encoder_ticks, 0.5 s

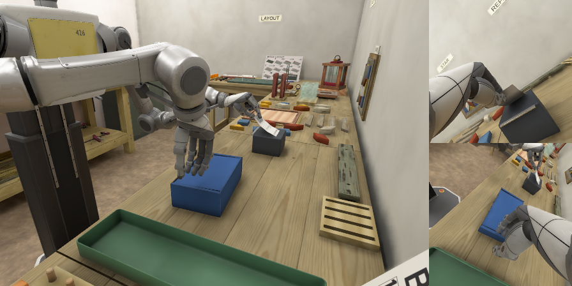R joints 65 46 -58 97 94 -79 -30, 627 -137 133, -8 -26 -96, -2 97 -26, 32, tips 15 27 134, 24 75 136, 6 75 135, -11 76 131. L joints 2 20 -3 115 -10 -34 26, 649 373 132, 74 9 -67, -67 -2 -74, 0, tips 18 -47 134, 18 -58 135, 7 -49 68, -12 -47 60. Torso joints 742. Base. Camera 903 -572 407, -39 84 -37, 90 43 0
2791,2574,1391,3153,3113,1147,1712,32,15,27,134,24,75,136,6,75,135,-11,76,131,2070,2270,2016,3357,1934,1665,2344,0,18,-47,134,18,-58,135,7,-49,68,-12,-47,60,742,0,0,2048

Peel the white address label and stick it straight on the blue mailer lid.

2791,2574,1391,3153,3113,1146,1712,33,14,27,134,24,75,136,6,75,136,-11,76,131,2143,2338,1995,3420,2006,1545,2350,0,18,-55,130,19,-47,131,7,-48,68,-11,-46,60,742,0,0,2048
